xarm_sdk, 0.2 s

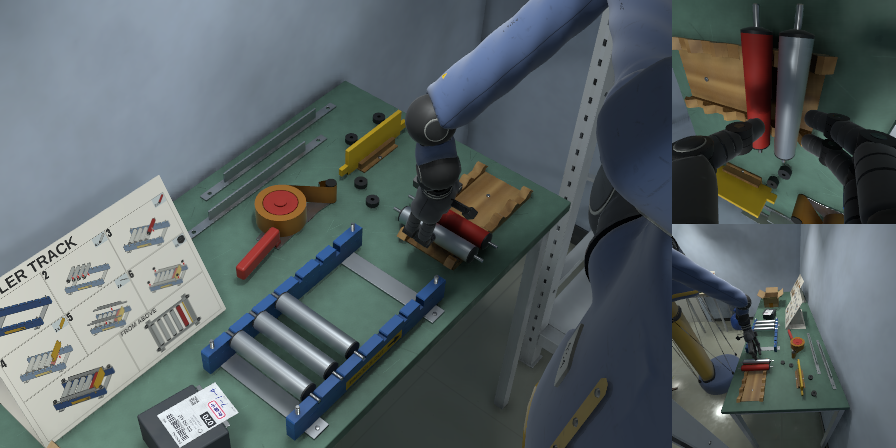R 352 -758 82, 1 -42 -91, 45 81 -37, 43, tips 0 -33 177, 15 32 178, -15 32 178. Base. Camera 281 603 1460, 14 -68 -72, -98 -20 1
arm.set_servo_cartesian([351.7, -757.9, 82.2, -157.8, 11.4, 155.9])
arm.set_gripper_position(241)
arm.move_thumb(0.0, -33.5, 176.7)
arm.move_index(15.2, 32.4, 178.0)
arm.move_middle(-15.2, 31.9, 178.0)
base.move(0.0, 0.0, 0.0)

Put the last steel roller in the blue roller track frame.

arm.set_servo_cartesian([351.6, -760.1, 58.5, -157.9, 11.4, 155.5])
arm.move_thumb(0.0, -33.0, 176.3)
arm.move_index(15.2, 32.1, 177.9)
arm.move_middle(-15.2, 32.0, 177.9)
base.move(0.0, 0.1, 0.0)
